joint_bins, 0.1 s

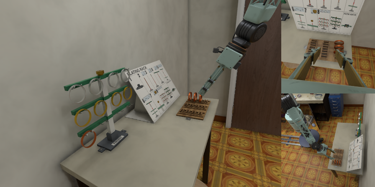R joints 46 54 101 -98 -25 58, 761 -547 116, 53 5 -85, 1 -100 -5, 70. Torso joints 157. Camera 622 302 404, 53 -78 -33, -84 -53 -10

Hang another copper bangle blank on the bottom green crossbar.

131 131 123 122 128 132 102 128
